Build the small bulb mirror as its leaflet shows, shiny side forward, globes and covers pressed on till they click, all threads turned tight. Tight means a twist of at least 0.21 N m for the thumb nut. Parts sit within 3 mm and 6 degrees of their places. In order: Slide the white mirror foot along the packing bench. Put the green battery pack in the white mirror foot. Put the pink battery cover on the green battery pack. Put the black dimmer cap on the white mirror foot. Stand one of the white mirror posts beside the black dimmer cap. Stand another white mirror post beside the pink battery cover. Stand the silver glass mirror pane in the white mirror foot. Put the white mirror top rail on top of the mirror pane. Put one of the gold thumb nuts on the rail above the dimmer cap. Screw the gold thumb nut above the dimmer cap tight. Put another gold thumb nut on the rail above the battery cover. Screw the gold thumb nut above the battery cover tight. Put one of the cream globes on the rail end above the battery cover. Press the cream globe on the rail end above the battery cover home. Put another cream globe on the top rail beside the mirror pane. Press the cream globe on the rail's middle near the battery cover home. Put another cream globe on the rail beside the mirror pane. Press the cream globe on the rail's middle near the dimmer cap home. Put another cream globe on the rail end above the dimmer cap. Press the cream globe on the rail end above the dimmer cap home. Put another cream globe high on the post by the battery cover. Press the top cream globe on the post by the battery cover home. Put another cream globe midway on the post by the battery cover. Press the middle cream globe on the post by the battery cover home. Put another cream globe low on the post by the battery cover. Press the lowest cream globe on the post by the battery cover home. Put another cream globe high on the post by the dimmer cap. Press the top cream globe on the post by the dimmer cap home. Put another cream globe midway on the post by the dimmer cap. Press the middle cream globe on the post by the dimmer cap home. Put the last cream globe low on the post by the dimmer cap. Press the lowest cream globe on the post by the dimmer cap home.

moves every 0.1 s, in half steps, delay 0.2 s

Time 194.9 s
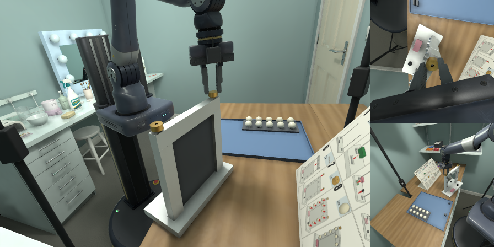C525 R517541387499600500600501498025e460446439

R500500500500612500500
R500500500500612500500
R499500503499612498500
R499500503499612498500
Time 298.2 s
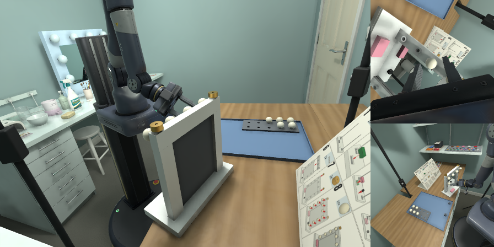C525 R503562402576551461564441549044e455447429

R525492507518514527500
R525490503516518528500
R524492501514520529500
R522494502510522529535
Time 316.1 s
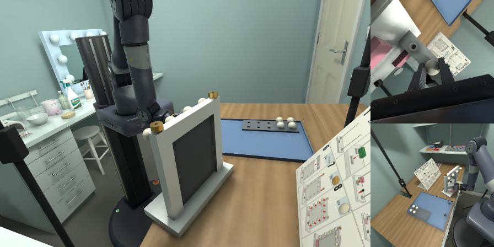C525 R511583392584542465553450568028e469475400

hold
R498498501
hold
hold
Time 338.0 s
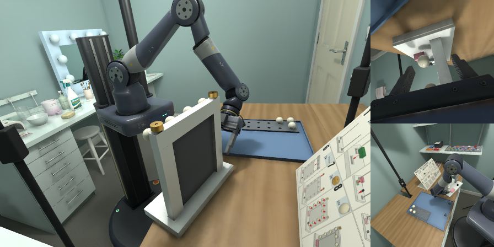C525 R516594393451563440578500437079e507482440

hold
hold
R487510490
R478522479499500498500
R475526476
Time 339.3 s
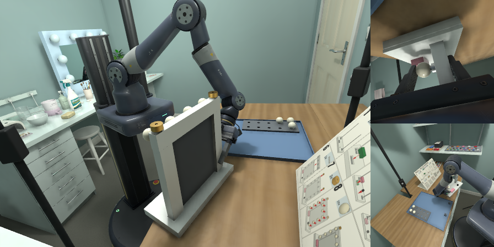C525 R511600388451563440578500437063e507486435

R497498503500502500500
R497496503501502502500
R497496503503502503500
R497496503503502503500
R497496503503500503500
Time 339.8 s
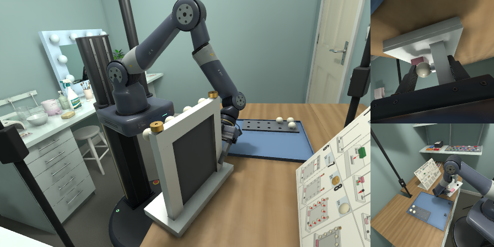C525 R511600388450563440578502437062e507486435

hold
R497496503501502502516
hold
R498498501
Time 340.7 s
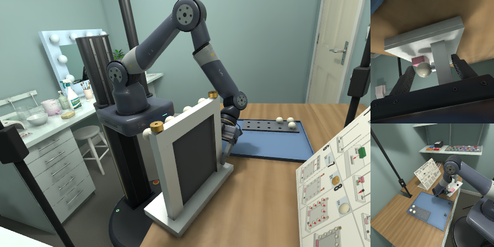C525 R511600388448563442577504436079e507486435

R515476522
R535454544502498499500
R547448552507498495500
R554454553511498491500
R565464558519494488500
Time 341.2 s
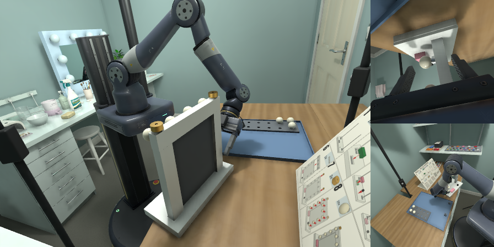C525 R516593394449564442578505437079e507483439

R574476558526492485460
R580484558529492482460
R584488558529494482461
R587492559527494482500
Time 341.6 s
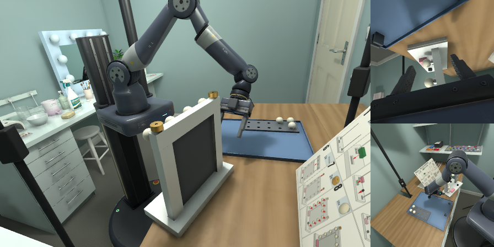C525 R532586407459577451581506442071e504476447

R587496559529492482500
R586500558529492482500
R586500558529492482500
R590502560529492482500
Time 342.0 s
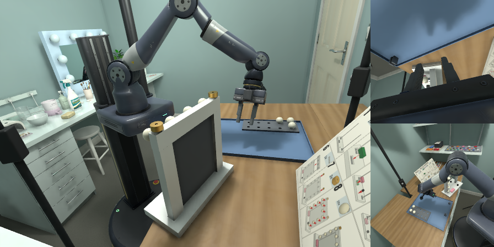C525 R551585421472590467585508448036e505475450

R589506559529492482500
R589510559528492480500
R587512559528492480500
R587514559529492482500
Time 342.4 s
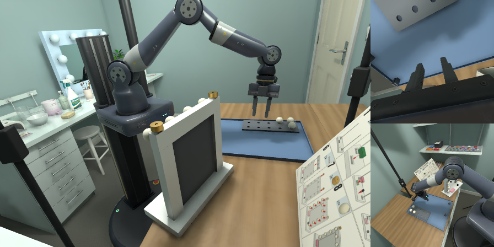C525 R571586434485598487589507455036e509481452

R586520558529492482500
R583528559529492482500
R575534556527494482500
R554538543524496484500
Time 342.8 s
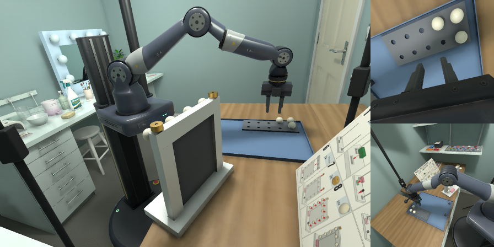C525 R591590448499600508592504462036e515491453

R533538528519496488500
R514526514510498492500
R504512505505500496500
hold
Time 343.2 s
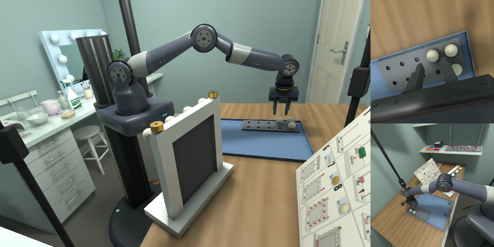C525 R601598456507597523594501466036e520505452

hold
hold
R500518504
R503540512499498498500
R502546514
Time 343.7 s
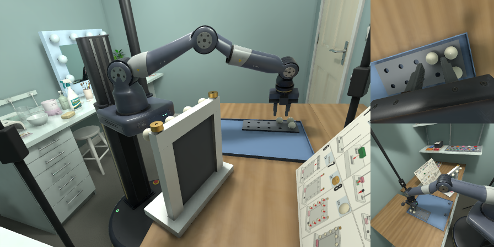C525 R602599457508597525594501466036e520507452

R500536511
R500520506500500500500
hold
R496498500
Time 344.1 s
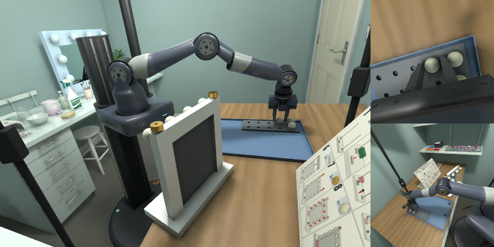C525 R603608459509597524594500466036e521513453

R496498500
R497498499500500500464
hold
hold
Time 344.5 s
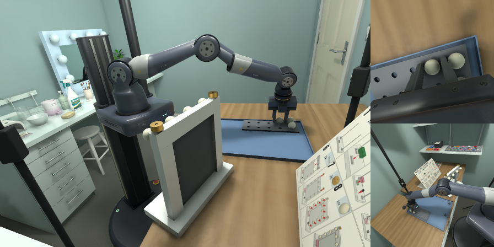C525 R603608459509597524594500466036e522514453

hold
hold
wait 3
R498466501
R498436501
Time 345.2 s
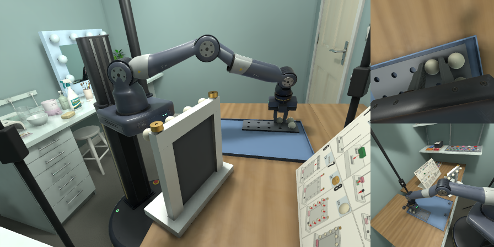C525 R603609459508597524594500466028e522514453

R495420504502504499500
R490422506507508501500
R480420508513516505500
R469422508518524508500
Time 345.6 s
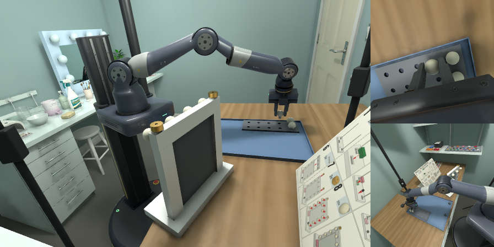C525 R603598460509596525594500465028e520506454

R461428505521528509500
R454436499522530511500
R450444495522528511500
R449448491520528511500
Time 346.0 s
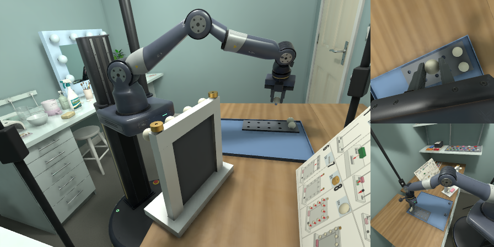C525 R597581461510593535586510451028e514491452

R449454486520528511500
R448458484521530513500
R446460483519530514500
R448464484518528512500
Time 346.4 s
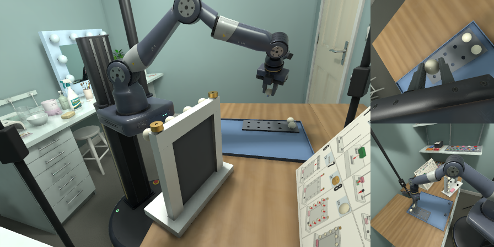C525 R587570459511588546572525435028e506478448

R447466483518528512500
R449470480519528514500
R450472479519530514500
R450472479518530512500
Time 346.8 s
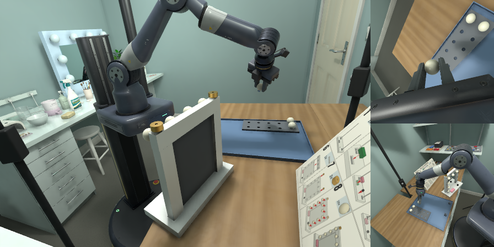C525 R575562455514582556553541426028e498469444

R450472479520530511500
R452476479520530511500
R452476477518530512500
R454478478518528512500
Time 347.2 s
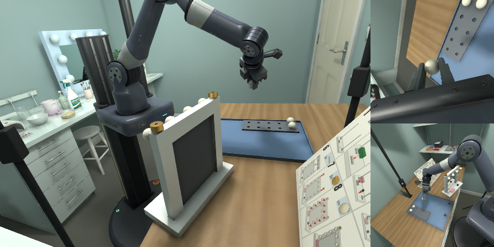C525 R565556451521575563530556423028e489462440

R453480476518530512500
R453480476518530512500
R456480477519530509500
R456482477519530509500
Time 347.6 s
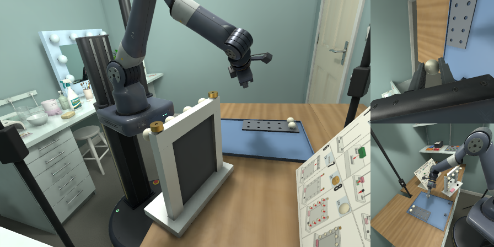C525 R556552446529568567506568427028e481457437

R458484476519530509500
R458484476519530509500
R457486474519530509500
R459486474516530508500
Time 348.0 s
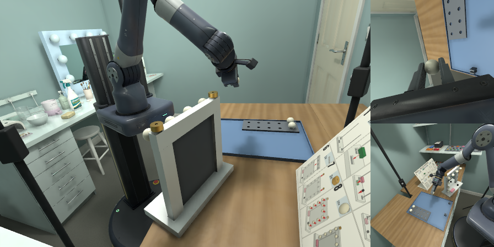C525 R546548440540561568485578439028e473452435

R461488473518532508500
R462488475518532508500
R462488475518530506500
R461490473518530506500
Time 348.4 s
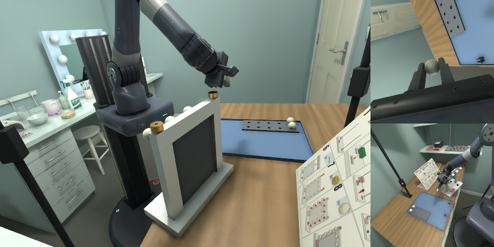C525 R538545434552555565467584456028e465449434

R462490470520532507500
R463492472519530505500
R463492472519532505500
R464492471519532505500
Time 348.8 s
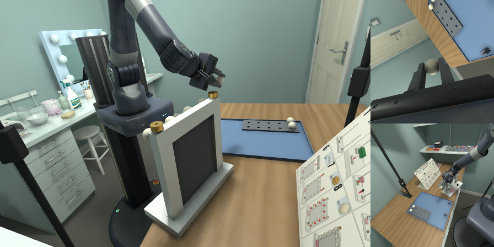C525 R530543428565549558454586478028e458447433

R464492471519532503500
R464492471518530501500
R464494471519530503500
R464496471519530503500
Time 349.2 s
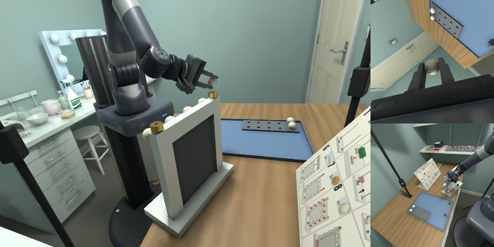C525 R522541422576544548449586503028e451445433

R466496469520532501500
R465496467520532501500
R463496468520532501500
R463498468519532499500
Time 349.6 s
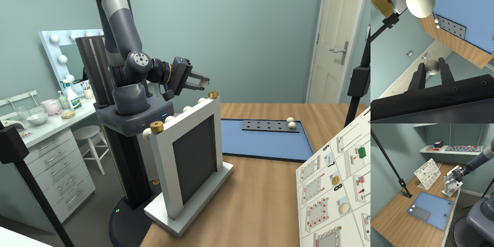C525 R514540415585539535451583528028e446444433

R465500467519532499500
R464500465519532499500
R464500465518532497500
R464500465518532497500
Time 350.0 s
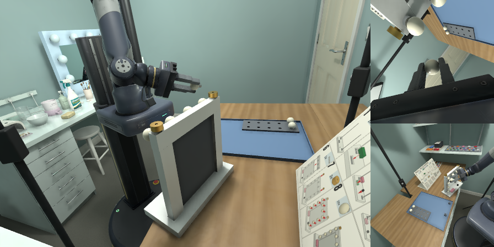C525 R506540407592535518461577550028e441444433

R463502463520532496500
R461502462520530496500
R461504462519530494500
R462506459519532494500
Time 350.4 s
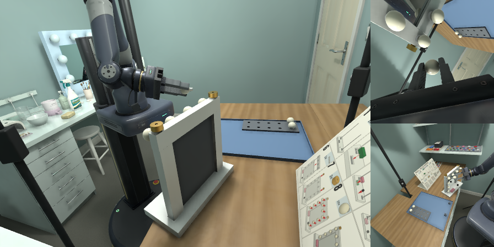C525 R498540399595531500478569569028e437444431

R462508459521532493500
R461508458520532492500
R460510456519530492500
R459514454520528492500
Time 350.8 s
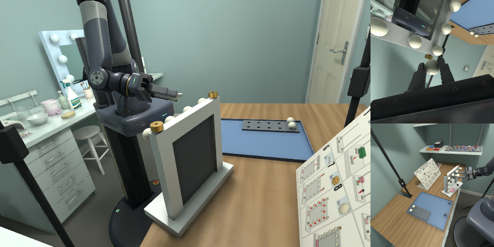C525 R490541390594528482498557582028e433445428

R461516451520528490500
R463518452520528490500
R478512472512518493500
hold
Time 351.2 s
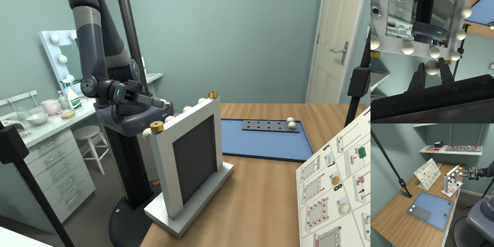C525 R481544380590526466521544588028e429447423

R500500500
hold
hold
hold
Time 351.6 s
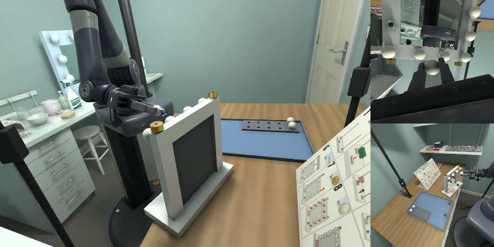C525 R478546376588525460529538588028e428449420

R503500501
hold
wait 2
R485512478508512494500
R469524452519524488500
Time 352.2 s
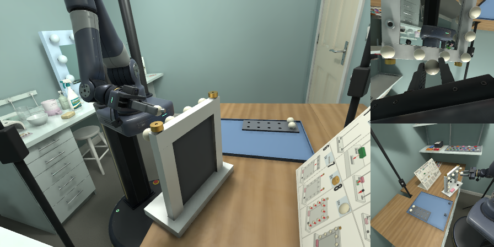C525 R479546376588525460529538588028e428449420

R467536440523526486500
R471542440523526486500
R479550439524524484500
R486556441524522484500
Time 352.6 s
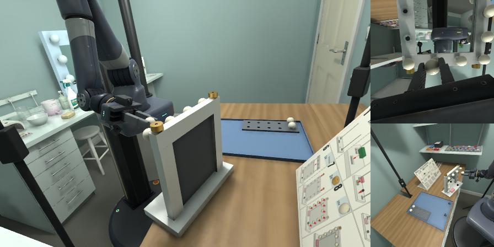C525 R473552366583524450545523586028e426453413

R497554450521518487500
R504544462515514489500
R502526480508508494500
R502510495
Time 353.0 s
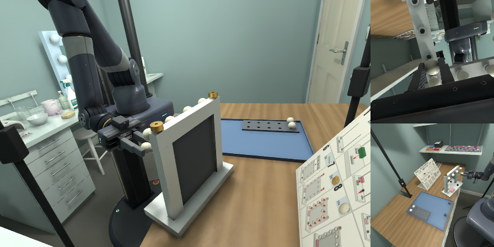C525 R471564354578524442559503581028e426464400

R500500500
R500498500500500500500
hold
hold
R512498493
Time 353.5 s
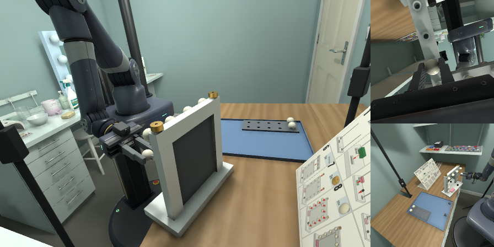C525 R472566352577525441561500579028e427467396

R522498485502500499500
R520498485
R513498490
hold
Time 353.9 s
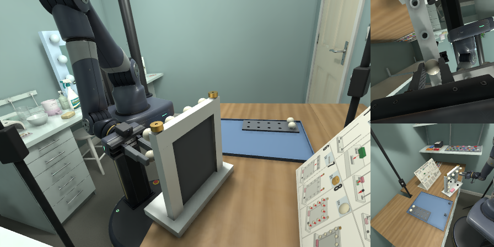C525 R475566350577525441561499579028e429467396

hold
hold
hold
R504500498500500500508
R506500498
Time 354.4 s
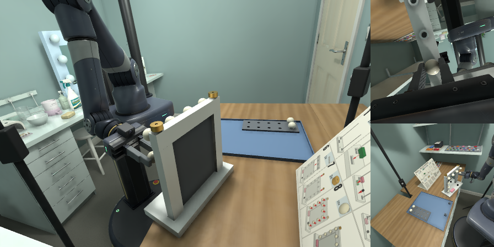C525 R476566349577525441561499579028e431467396

R504498498
hold
hold
hold
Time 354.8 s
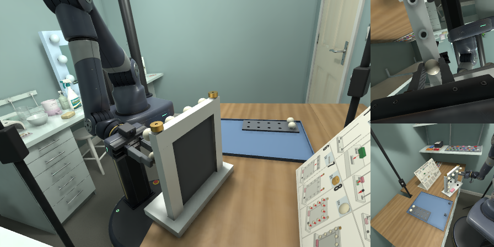C525 R477566348577525441561499579029e431467396

hold
R500500500500500500515
hold
hold
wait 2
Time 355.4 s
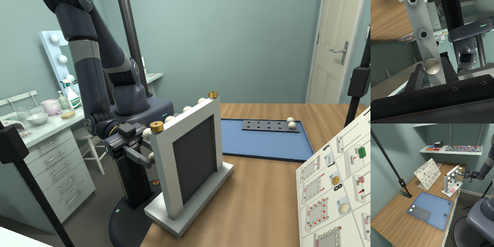C525 R477566348577525441561499579043e431467396

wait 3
R486494512
R460486534498498501500
R455482538499490503500
R470484523499476507500
